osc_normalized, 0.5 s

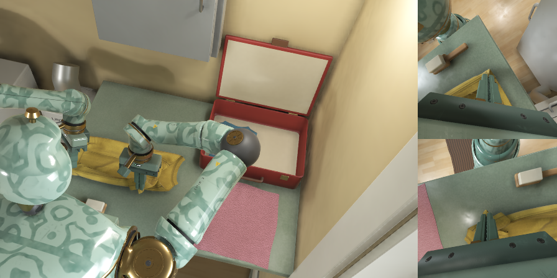R 369 -96 76, -24 -2 -97, -5 100 0, 2. L 397 142 38, -46 0 -89, 61 73 -31, 2. Base. Camera -136 -354 1114, 57 8 -81, 25 -96 8

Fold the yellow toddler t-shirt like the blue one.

[0.084, 0.012, 0.050, -0.007, 0.078, -0.070, 1.00, 0.074, 0.001, 0.005, 0.005, 0.119, 0.000, 0.96, 0.000, 0.000, 0.000]
